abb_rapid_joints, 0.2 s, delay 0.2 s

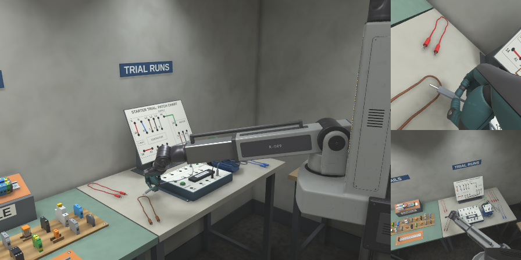R joints -14 80 171 -31 -57 53, 769 111 31, -4 -6 -100, 89 -46 -1, 0, tips 18 39 104, 19 54 103, 7 33 77, -8 30 69, -17 30 62. Torso joints 704. Base. Camera 34 1213 667, 41 -88 -26, -91 -42 -1
MoveAbsJ [-14.4,80.1,170.6,-31.3,-57.3,52.5], vmax, fine, tool0;
g_MoveTo 0.0;
Set_thumb [17.7,39.3,103.6];
Set_index [19.4,54.0,103.4];
Set_middle [6.7,33.1,76.8];
Set_ring [-8.2,29.5,69.4];
Set_little [-17.3,30.5,61.8];
Set_torso [704.2];
Set_base [0.0,0.0,0.0];

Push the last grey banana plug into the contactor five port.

MoveAbsJ [-12.3,83.4,149.8,-33.4,-63.2,48.2], vmax, fine, tool0;
Set_thumb [17.8,42.2,102.6];
Set_index [19.9,50.4,101.3];
Set_middle [6.6,33.0,76.5];
Set_ring [-8.5,29.2,68.7];
Set_little [-16.5,30.6,62.4];
Set_base [0.1,0.0,0.0];
